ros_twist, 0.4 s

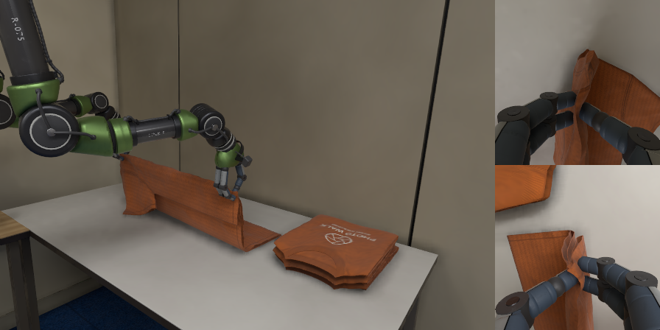R 575 -275 192, 12 1 -99, -99 -9 -12, 0, tips 0 -6 142, 12 9 144, -12 8 144. L 518 345 192, 13 2 -99, 99 9 13, 0, tips 0 8 143, 12 -9 144, -12 -9 144. Base. Camera -35 -1009 510, 65 72 -24, 75 -66 4

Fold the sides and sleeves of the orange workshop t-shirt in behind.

right_twist: {linear: {x: 0.074, y: 0.009, z: 0.063}, angular: {x: 0.00, y: -0.07, z: 0.00}}
right_gripper: {position: 0.000}
right_thumb: {thumb_x: 0.000, thumb_y: 0.000, thumb_z: 0.000}
right_index: {index_x: 0.000, index_y: 0.000, index_z: 0.000}
right_middle: {middle_x: 0.000, middle_y: 0.000, middle_z: 0.000}
left_twist: {linear: {x: 0.076, y: 0.007, z: 0.062}, angular: {x: 0.01, y: -0.05, z: 0.00}}
left_gripper: {position: 0.000}
left_thumb: {thumb_x: 0.000, thumb_y: 0.000, thumb_z: 0.000}
left_index: {index_x: 0.000, index_y: 0.000, index_z: 0.000}
left_middle: {middle_x: 0.000, middle_y: 0.000, middle_z: 0.000}
cmd_vel: {linear: {x: 0.000, y: 0.000}, angular: {z: 0.000}}
